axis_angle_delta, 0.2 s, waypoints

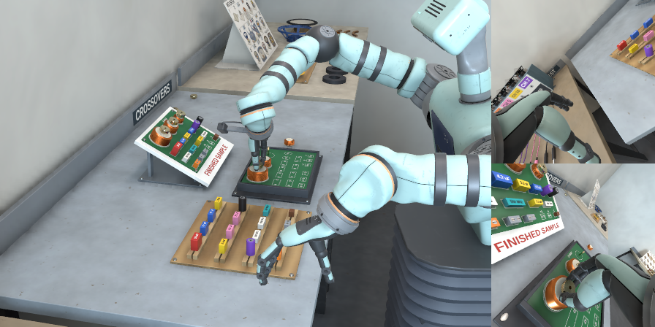R 544 -125 911, 0 0 -100, -18 -98 0, 18, tips 12 24 104, 17 55 105, 4 54 105. L 475 471 994, 0 0 -100, -100 1 0, 81, tips 13 10 103, 18 -89 104, 3 -90 105. Base. Camera 530 1262 1538, 3 -91 -41, -100 -4 1

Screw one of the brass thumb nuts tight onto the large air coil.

right position: -0.1 0.0 0.1; rotation: 0.00 0.00 -1.00 26.5; gripper: 0.3; thumb: 0.2 1.9 -0.6; index: -0.1 -1.1 -0.3; middle: 0.0 -0.5 -0.2
left position: 0.0 0.0 0.0
base: 0.0 0.0 0.0
